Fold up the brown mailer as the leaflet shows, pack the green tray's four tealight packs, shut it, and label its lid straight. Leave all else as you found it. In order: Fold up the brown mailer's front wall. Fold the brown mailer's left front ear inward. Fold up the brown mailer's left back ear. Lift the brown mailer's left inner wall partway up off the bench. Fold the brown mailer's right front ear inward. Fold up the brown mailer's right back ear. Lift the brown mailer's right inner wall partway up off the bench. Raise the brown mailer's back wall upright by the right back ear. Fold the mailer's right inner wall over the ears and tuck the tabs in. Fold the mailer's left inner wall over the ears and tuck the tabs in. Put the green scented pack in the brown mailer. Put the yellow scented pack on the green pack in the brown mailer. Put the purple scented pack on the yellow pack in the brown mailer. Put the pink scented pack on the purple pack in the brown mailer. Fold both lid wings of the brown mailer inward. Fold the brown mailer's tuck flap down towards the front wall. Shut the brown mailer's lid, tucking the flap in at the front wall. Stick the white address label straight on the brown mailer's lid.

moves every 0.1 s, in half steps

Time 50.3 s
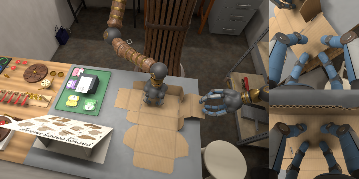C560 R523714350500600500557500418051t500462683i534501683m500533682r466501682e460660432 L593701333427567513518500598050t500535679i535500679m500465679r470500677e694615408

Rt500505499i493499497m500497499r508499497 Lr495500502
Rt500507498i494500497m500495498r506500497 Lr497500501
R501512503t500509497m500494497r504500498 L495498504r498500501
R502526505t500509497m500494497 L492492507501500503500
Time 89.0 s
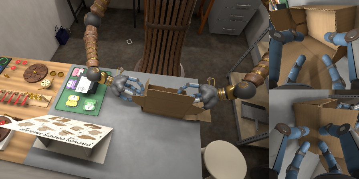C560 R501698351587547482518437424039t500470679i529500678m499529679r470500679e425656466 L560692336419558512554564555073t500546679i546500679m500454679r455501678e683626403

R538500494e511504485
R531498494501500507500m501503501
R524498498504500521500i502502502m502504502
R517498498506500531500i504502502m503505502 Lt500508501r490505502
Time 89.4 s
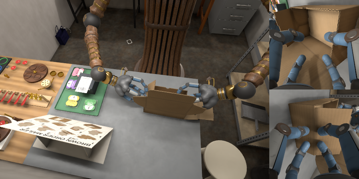C560 R506698349584552482522440423037t500470679i527499677m499527677r470500679e424655463 L559692336419558512554564555074t500547680i546500679m500454679r455501679e683626403

R514498499506500533500i504502502m502505502 Lt500507501
R516502500507500532500
R517506498507500532500i504502503m502505503e478450449 Lt500507501
R517510498506500533500i505502503m502505503
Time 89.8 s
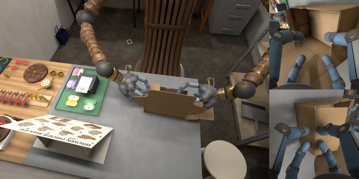C560 R507698349569571486535450421039t500470679i528500678m500529678r470500679e418645455 L559692336419558512554564555073t500546679i546500679m500454679r455500679e683626404

R516512500506500533500m501505503 Lr490505501
R514518499506500533500 Lt500507501
R510520499506500533500i503498502
R504514500504500525500i501497501m498500500 Lt500507502r489506502
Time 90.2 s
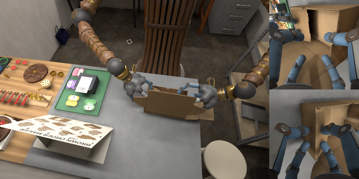C560 R510701349553584489544462419044t500470679i533503680m502534681r470500679e417636443 L560692336419557512553564555073t500546678i546500679m500454679r456499679e683626404

Ri499497500m498498499 Lr488507502
Ri498496499m497497499
R496502502i497496499
Ri496495498m497496498 Lt500508502i502500500m500499500r486507502
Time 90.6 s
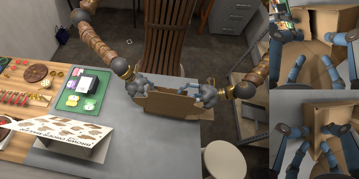C560 R510702349546588490547466418044t500470679i534502681m502534681r470500679e417634441 L560692336419557512553564555073t500546679i546500679m500454679r455499679e683626404

Ri496495498m497495498 L492490507t500509502m500498500r485507502
Ri495495498m496494498 L486462508
Ri495495498m497494498 L487458507t500503500
Ri495497498m498495498 L493476505t500495498r503498499
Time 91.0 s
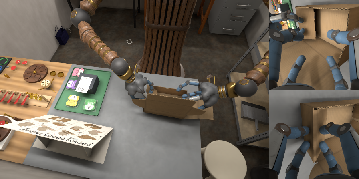C560 R510702349546588490547466418041t500470679i532499680m500531680r470500679e417634441 L558687336419557512553563556083t500554681i547500679m500452679r441506681e684624403

Lt500494498r509495499
Lt500495499r510495499
Rt500500499i495498498
Rm498495498 Lr504498499
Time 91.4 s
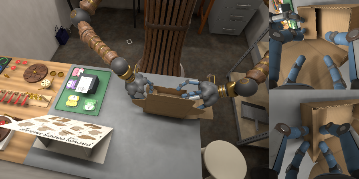C560 R510702349546588490547466418041t500470679i531499679m500530679r469499679e417634441 L558686337419557513553563556077t500548679i547500679m500452679r451501680e684624403

Rt500501499r501501499 L499500502
Ri494499498 L497500501
hold
Rr502502500 L499500502
